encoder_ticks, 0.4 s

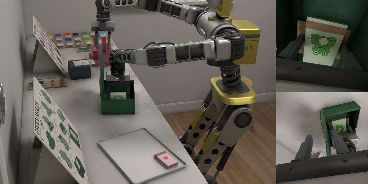R joints 103 34 -97 67 111 -84 -55, 561 -178 239, 4 26 -96, -100 5 -3, 44. L joints 84 2 -104 63 91 -74 -32, 494 -21 33, 0 0 -100, 100 -6 0, 83. Torso joints 406. Base. Camera 553 1552 792, -9 -90 -42, -100 9 1
3219,2436,946,2814,3314,1090,1428,44,2999,2070,859,2765,3081,1205,1687,83,406,0,0,2048

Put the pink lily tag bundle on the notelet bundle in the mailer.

3218,2435,945,2814,3314,1090,1428,44,3058,2111,899,2842,3103,1147,1719,66,406,0,0,2048
